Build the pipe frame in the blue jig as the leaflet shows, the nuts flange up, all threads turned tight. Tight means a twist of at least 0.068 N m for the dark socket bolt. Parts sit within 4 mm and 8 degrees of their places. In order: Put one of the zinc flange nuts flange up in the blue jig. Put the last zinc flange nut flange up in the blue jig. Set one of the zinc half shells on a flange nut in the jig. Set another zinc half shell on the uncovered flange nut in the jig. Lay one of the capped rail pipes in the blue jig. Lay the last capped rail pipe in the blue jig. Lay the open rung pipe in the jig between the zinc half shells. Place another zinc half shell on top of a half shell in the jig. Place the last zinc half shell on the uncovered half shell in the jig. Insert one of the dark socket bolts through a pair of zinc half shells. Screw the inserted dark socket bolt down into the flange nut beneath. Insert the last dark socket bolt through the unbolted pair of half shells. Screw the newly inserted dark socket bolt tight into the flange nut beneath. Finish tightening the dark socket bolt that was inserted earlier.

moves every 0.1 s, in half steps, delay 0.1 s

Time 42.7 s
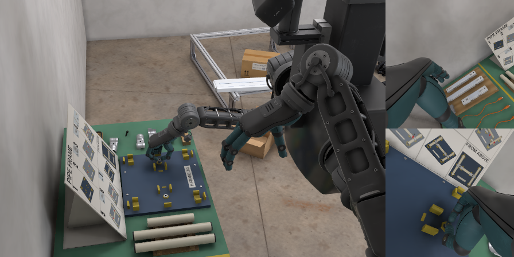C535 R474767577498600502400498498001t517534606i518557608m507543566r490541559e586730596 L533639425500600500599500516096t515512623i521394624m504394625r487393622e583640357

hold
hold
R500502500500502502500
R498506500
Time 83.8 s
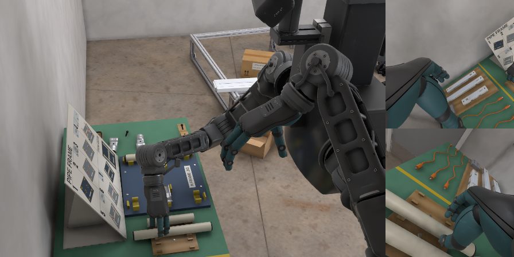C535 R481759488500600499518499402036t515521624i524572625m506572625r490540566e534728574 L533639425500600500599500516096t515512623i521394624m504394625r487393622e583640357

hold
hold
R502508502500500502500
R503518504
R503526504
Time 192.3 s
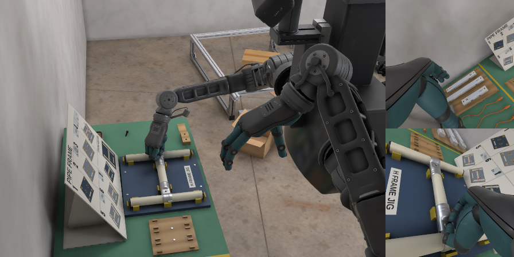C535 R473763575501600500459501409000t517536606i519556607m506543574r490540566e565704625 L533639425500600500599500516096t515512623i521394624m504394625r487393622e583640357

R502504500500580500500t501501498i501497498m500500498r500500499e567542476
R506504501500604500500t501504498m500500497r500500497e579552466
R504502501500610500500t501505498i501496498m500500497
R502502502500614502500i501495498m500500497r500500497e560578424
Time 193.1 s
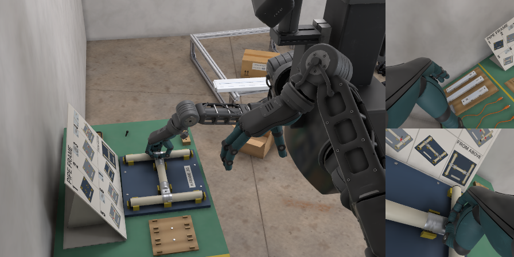C535 R474764576501600499405501531000t518536605i519556608m506543568r490541560e583731596 L533639425500600500599500516096t515512623i521394624m504394625r487393622e583640357

R504502499502628502500t501507497i501491495m500501498e451556364
R504502497500610500500i501490495m500501498r500501498e444534400
R504502501502566500500t501509496m500501498
Rt502510495i502490494r499501498
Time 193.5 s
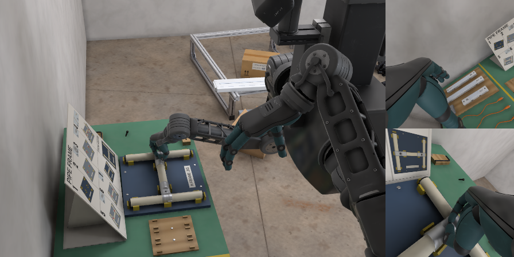C535 R474763576499600499448500586000t517536606i519555608m506545565r490542558e574739576 L533639425500600500599500516096t515512623i521394624m504394625r487393622e583640357

hold
Rt501511494i500489493m500500498
Rt501509496m500500499
R500502500t501504498i497493496
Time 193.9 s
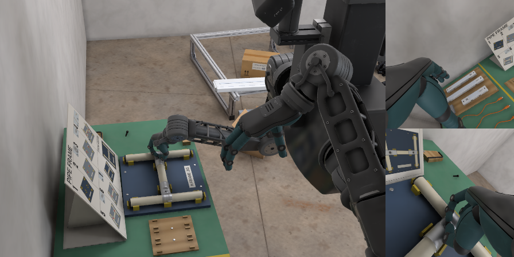C535 R475763576500600499449500586000t517536606i522554608m506545563r489543557e574739576 L533639425500600500599500516096t515512623i521394624m504394625r487393622e583640357

R502500502500498498500t501499500i501500500m500500501
R502500502500462498500t501497500i502503499
R498500500500414500500t500496500i502505500
R498500502500382500500e555450626
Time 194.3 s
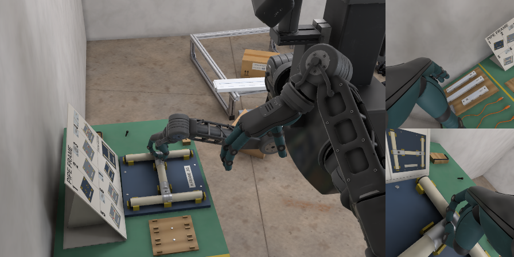C535 R475763576501600500421501562002t518534606i525557608m506545564r489543557e578737583 L533639425500600500599500516096t515512623i521394624m504394625r487393622e583640357

R498500502500374500500i500504501m500500502r500499502
R495498497498376500500t500500501i497503500m500499505r501499505
R495498495498378500500i495502500m500499507r501499505
R498498498498382500500i495501500m500499507r500499506
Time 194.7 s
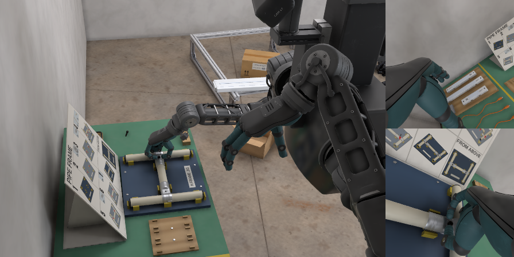C535 R474764575502600501402502481004t518533607i522561608m506543570r490541561e582722610 L533639425500600500599500516096t515512623i521394624m504394625r487393622e583640357

R498496500498390500500e452402598
R498498498498394500500r500499503e439420568
R497498496498396500500i499500500
R500500498498400500500e429470515
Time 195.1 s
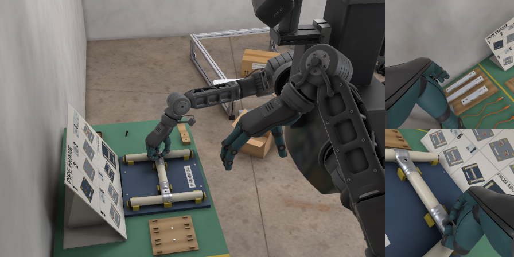C535 R473763575501600501434502425004t518533607i519561608m506543573r490540565e571705625 L533639425500600500599500516096t515512623i521394624m504394625r487393622e583640357

R502500498498432500500i499500500
R503502495498468500500
hold
R504502499i499501501
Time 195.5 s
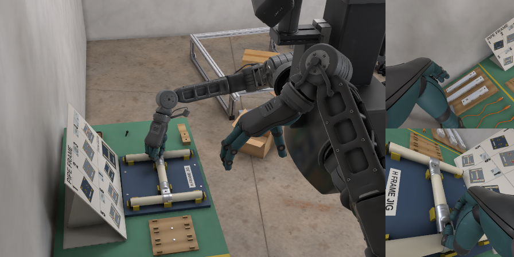C535 R473762575500600500460500408004t518533607i518561607m506543573r490540565e564704625 L533639425500600500599500516096t515512623i521394624m504394625r487393622e583640357

hold
R504504497t499505500i500496501m500500501r500500501
R504506497
R504508497i501495500
Rt500498499i500495500
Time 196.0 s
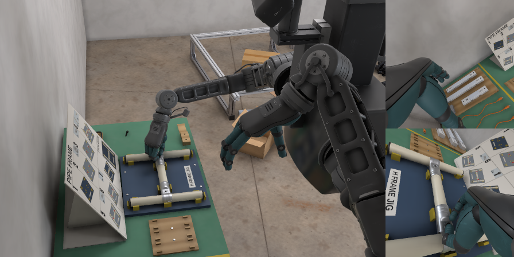C535 R473762575500600500460500408000t517536607i518558608m506543574r490540566e564704625 L533639425500600500599500516096t515512623i521394624m504394625r487393622e583640357

R504508499502520498500i501495500
R502506498502560500500t501500499i500499499e548528485
R504506501500594500500t501505497i500498498m500500498r500501498e574546473
R506506501498608502500i500498498m500500497r500500497e580558457
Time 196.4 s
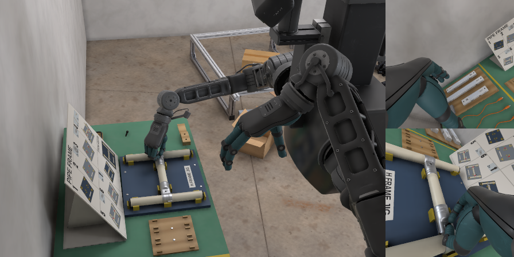C535 R473763575501600501438501421000t517535606i519555607m506543574r490540566e572709622 L533639425500600500599500516096t515512623i521394624m504394625r487393622e583640357

R504504501500610502500t501504499m500500497r500500497
R502502500500614502500i501495498m500500497r500500497e555584411
R504502499500620502500t501504500i501494498m500500497
R504502499500624502500
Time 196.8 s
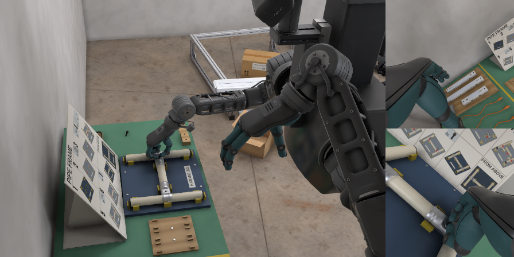C535 R474763576502600500401501486000t517536605i519556608m506543570r490540562e583724606 L533639425500600500599500516096t515512623i521394624m504394625r487393622e583640357

R504502501500626502500t501505499i501493497m500501498r500501498
R504502501500628502500t502506498i502492496m500501498e467568360
R504502499500628502500e445550374
R504502499502596502500t502507497i502491495m500500498r500501498e447526422
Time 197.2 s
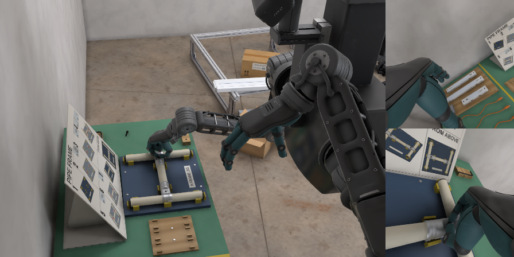C535 R474763576500600498425501566000t517536606i519556608m506544567r490541560e577738580 L533639425500600500599500516096t515512623i521394624m504394625r487393622e583640357

R506504501502548500500t502509496i500491494m500500498
Rt502509495i500490494m500500498r500501498
Rt503510495i501489493
Rm500501498r500500498
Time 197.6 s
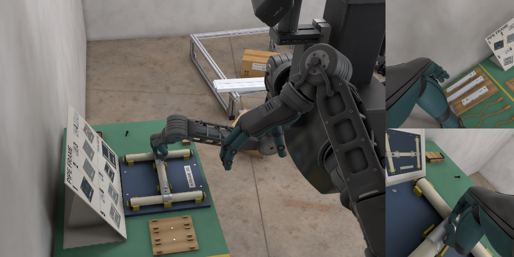C535 R474763576500600499448501585000t517536606i519555608m507544565r490543558e574739576 L533639425500600500599500516096t515512623i521394624m504394625r487393622e583640357

R504502499500500500500
hold
hold
hold
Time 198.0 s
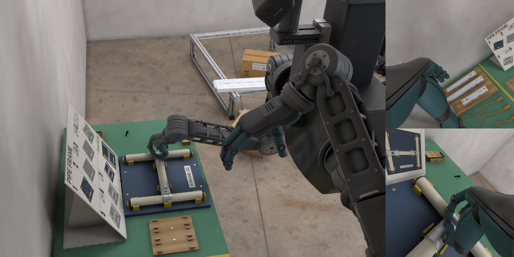C535 R475763576500600499448501585000t517537606i524553607m507545563r490542556e574739576 L533639425500600500599500516096t515512623i521394624m504394625r487393622e583640357

Rt503508496i497491494
Rt501500500i499501500
Rt500493502i501509503m500499504r500499504
Rt500491502i502513502m500499505
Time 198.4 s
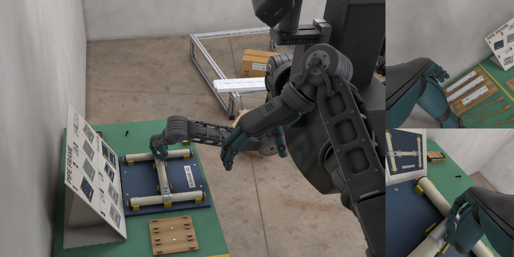C535 R474763575500600499448501585000t517539605i521551606m507545563r490542556e574739576 L533639425500600500599500516096t515512623i521394624m504394625r487393622e583640357

Rt500492502i499512502m500500506r500499505
Rt500494501i497510501m500500505r500499505
Ri495506501m500499505r500499505
Rt501495501m500499504
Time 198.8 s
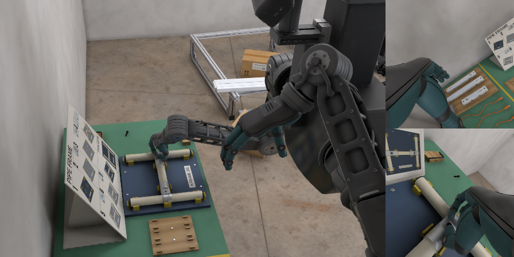C535 R475763576500600499448501586006t517533606i520563607m507544571r490541563e574739576 L533639425500600500599500516096t515512623i521394624m504394625r487393622e583640357

Rt501497501i496503501r500500502
Rt501500500i499499500
Rt501503499i500496499m500500497r500500497
Rt502505498i501494498
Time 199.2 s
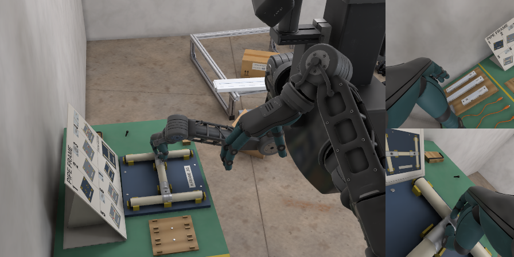C535 R475763576500600499448500586006t517533605i518564606m507543574r490540566e574739576 L533639425500600500599500516096t515512623i521394624m504394625r487393622e583640357

R498494502t501503499i501496499m500500497
R496482509500502500500t501500500i500499500m500500497r500500497
R487476527498496500500t499494502i499504502m500500502r500500504
R473480543492480503500i499504502m500499503r500500504
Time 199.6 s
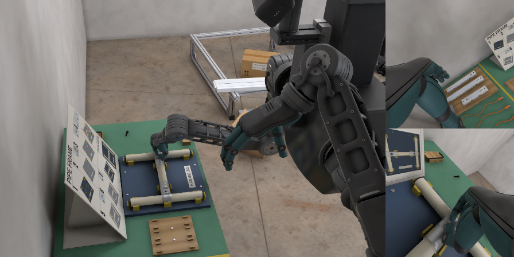C535 R474762577500600499449501586001t518536604i519560606m507543569r490540561e572739577 L533639425500600500599500516096t515512623i521394624m504394625r487393622e583640357

R468486550491474506500
R481494532t500498501m500500502
hold
hold
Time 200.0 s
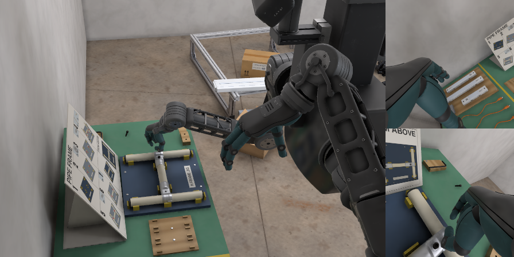C535 R470759584498600494438503579008t517530606i518563607m507543573r490540566e572737582 L533639425500600500599500516096t515512623i521394624m504394625r487393622e583640357

R494494509
R484486525500496500500
R469488544494482503500
R459494556489466508500
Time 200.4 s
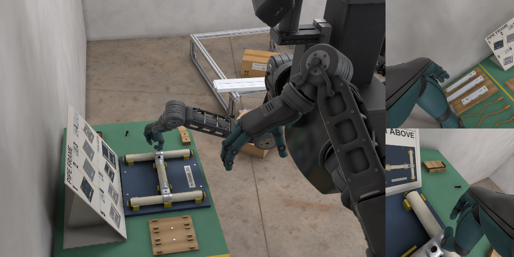C535 R468758587498600494437503577008t517530606i518563607m507543574r490540566e571736584 L533639425500600500599500516096t515512623i521394624m504394625r487393622e583640357

R450500574486456511500
R442500587484454511500
R436500595484454511500
R434498595484452511500
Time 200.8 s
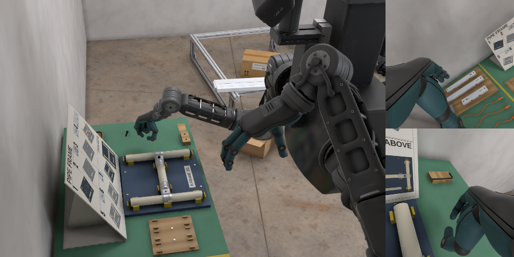C535 R457758602495598482417506555008t517530606i518563607m507543574r490540566e567731596 L533639425500600500599500516096t515512623i521394624m504394625r487393622e583640357

R434500597484452511500
R436502595484454513500
R447512579488460512500
R462524558490468510500 L500500498
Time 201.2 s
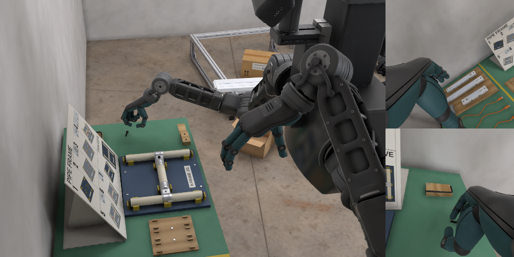C535 R443758621495595469402502521008t517530606i518563607m507543574r490540566e555721606 L533639425500600500599500516096t515512623i521394624m504394625r487393622e583640357

R476542537495482505500
R486554523
R494552511
R499542504500500500500
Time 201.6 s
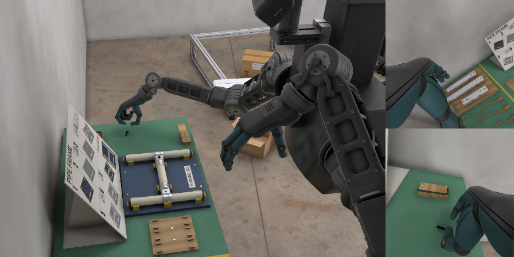C535 R439767627496594465401500513008t517530606i518563607m507543574r490540566e547719606 L533639425500600500599500516096t515512623i521394624m504394625r487393622e583640357

R500524500
hold
hold
hold
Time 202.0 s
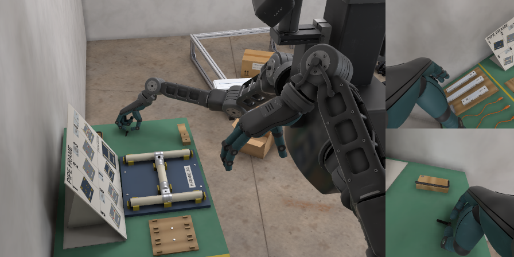C535 R439770626496594465401500513008t517530606i518563607m507543574r490540566e547719605 L533639425500600500599500516096t515512623i521394624m504394625r487393622e583640357

hold
R498502500
R494504501500502500500
R494504501500504500500
R494506501
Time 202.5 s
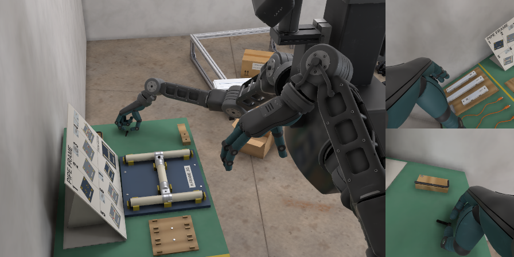C535 R438771627495594466401500514008t517530606i518563607m507543574r490540566e546719605 L533639425500600500599500516096t515512623i521394624m504394625r487393622e583640357

R498508500500502500500
R498508500
R500506500
R500506500
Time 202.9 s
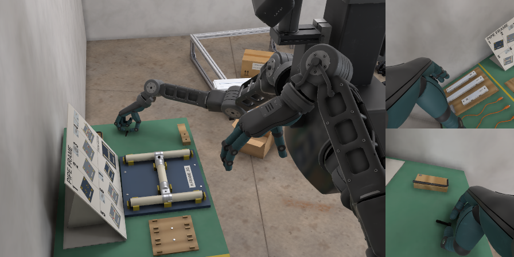C535 R438772627495594466401500515008t517530606i518563607m507543574r490540566e545719605 L533639425500600500599500516096t515512623i521394624m504394625r487393622e583640357

R500506500
R500508500
R498506500
R498506500
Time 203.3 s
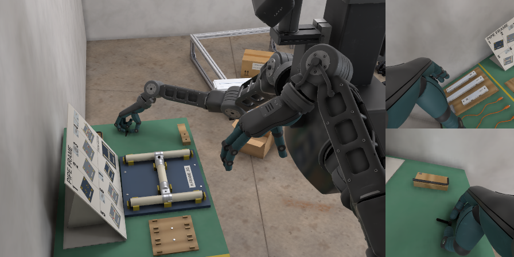C535 R438773627495594466401500515008t518530606i518563607m507543574r490540566e545719604 L533639425500600500599500516096t515512623i521394624m504394625r487393622e583640357

R500500500
hold
hold
hold
hold
